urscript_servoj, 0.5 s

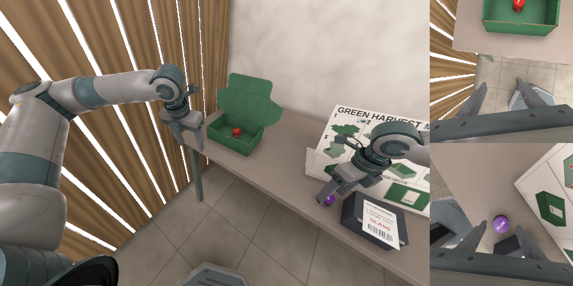R joints 97 64 -99 127 -90 85 -145, 476 -322 52, 1 1 -100, 48 -88 0, 78. L joints 95 48 -81 129 90 -94 71, 516 201 145, 21 -3 -98, -17 -99 0, 78. Torso joints 595. Base. Head 13 42. Camera 136 18 527, 72 17 -67, 23 -97 0
servoj([1.7001, 1.1084, -1.7267, 2.2217, -1.5633, 1.4919, -2.5321]) # right
rq_move(100) # right
servoj([1.6662, 0.8333, -1.4073, 2.2435, 1.5636, -1.6467, 1.2376]) # left
rq_move(100) # left
set_torso([0.595])
set_base([0.000, 0.000, 0.0000])
set_head([0.2281, 0.7339])

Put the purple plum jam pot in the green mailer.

servoj([1.6544, 1.1084, -1.7408, 2.2232, -1.6156, 1.4577, -2.5264]) # right
set_base([0.000, 0.000, -0.0001])
